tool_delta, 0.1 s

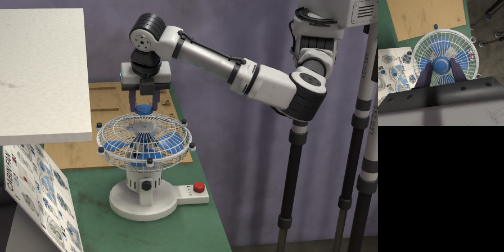R -83 658 1361, -6 94 34, 98 -1 17, 42. Base. Camera 930, 2 46 89, 100 -4 0

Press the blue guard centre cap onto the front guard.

R488500503500500500489 B500500500
